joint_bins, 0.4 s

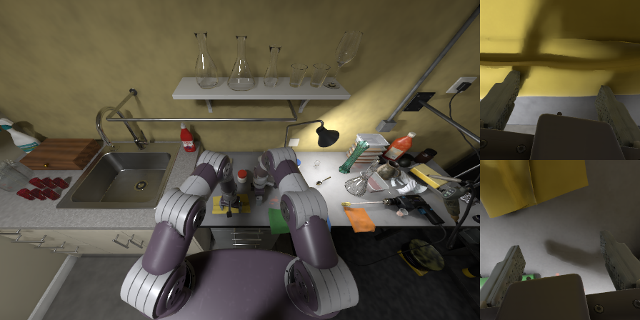R joints -11 67 11 78 1 25 -81, 496 -105 850, -3 0 -100, 100 1 -3, 91. L joints -21 60 23 86 0 11 11, 424 49 831, 1 0 -100, -18 -98 0, 92. Torso joints 824. Base. Head 0 48. Camera 23 -1 1698, 67 0 -74, 0 -100 0

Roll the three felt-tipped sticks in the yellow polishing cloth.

128 128 128 128 128 128 128 248 130 133 124 120 128 135 125 249 128 128 128 128 128 128
